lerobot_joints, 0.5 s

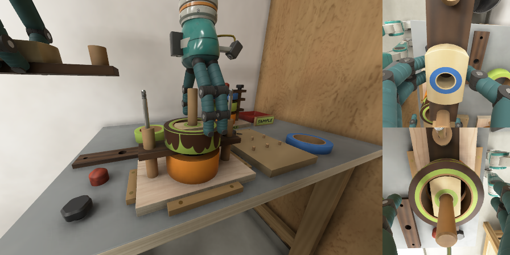R joints 109 68 -76 122 -79 86 82, 407 -151 954, 0 -1 -100, -100 8 0, 124, tips 0 -71 146, 12 70 147, -12 70 147. L joints 130 57 -87 105 -65 86 69, 444 83 1040, 0 0 -100, 100 -7 0, 41, tips 0 29 145, 12 -30 146, -12 -30 147. Torso joints 431. Base. Head -25 18. Camera 188 -38 1010, 86 -39 -32, -42 -91 0
{"right_j1.pos": 108.6, "right_j2.pos": 68.3, "right_j3.pos": -76.2, "right_j4.pos": 122.1, "right_j5.pos": -79.5, "right_j6.pos": 86.2, "right_j7.pos": 82.0, "right_grip.pos": 98, "right_thumb_x.pos": 0.0, "right_thumb_y.pos": -70.9, "right_thumb_z.pos": 145.8, "right_index_x.pos": 11.5, "right_index_y.pos": 70.2, "right_index_z.pos": 146.8, "right_middle_x.pos": -11.5, "right_middle_y.pos": 70.2, "right_middle_z.pos": 146.8, "left_j1.pos": 129.9, "left_j2.pos": 57.1, "left_j3.pos": -87.4, "left_j4.pos": 104.7, "left_j5.pos": -65.4, "left_j6.pos": 85.8, "left_j7.pos": 69.2, "left_grip.pos": 33, "left_thumb_x.pos": 0.0, "left_thumb_y.pos": 29.1, "left_thumb_z.pos": 144.8, "left_index_x.pos": 11.5, "left_index_y.pos": -29.5, "left_index_z.pos": 146.3, "left_middle_x.pos": -11.5, "left_middle_y.pos": -29.5, "left_middle_z.pos": 146.6, "t1.pos": 431.4, "forward.pos": 0.0, "left.pos": 0.0, "turn_left.pos": 0.0, "pan.pos": -24.5, "tilt.pos": 18.5}

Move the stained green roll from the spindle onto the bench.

{"right_j1.pos": 107.3, "right_j2.pos": 66.2, "right_j3.pos": -77.2, "right_j4.pos": 122.2, "right_j5.pos": -82.2, "right_j6.pos": 84.5, "right_j7.pos": 83.8, "right_grip.pos": 98, "right_thumb_x.pos": 0.0, "right_thumb_y.pos": -70.8, "right_thumb_z.pos": 145.9, "right_index_x.pos": 11.5, "right_index_y.pos": 70.2, "right_index_z.pos": 146.9, "right_middle_x.pos": -11.5, "right_middle_y.pos": 70.2, "right_middle_z.pos": 146.9, "left_j1.pos": 129.5, "left_j2.pos": 66.5, "left_j3.pos": -89.6, "left_j4.pos": 107.3, "left_j5.pos": -66.0, "left_j6.pos": 86.5, "left_j7.pos": 62.0, "left_grip.pos": 21, "left_thumb_x.pos": 0.0, "left_thumb_y.pos": -0.5, "left_thumb_z.pos": 133.1, "left_index_x.pos": 11.5, "left_index_y.pos": -5.7, "left_index_z.pos": 138.4, "left_middle_x.pos": -11.5, "left_middle_y.pos": -3.7, "left_middle_z.pos": 138.7, "t1.pos": 429.2, "forward.pos": 0.1, "left.pos": 0.0, "turn_left.pos": 0.0, "pan.pos": -24.6, "tilt.pos": 18.5}
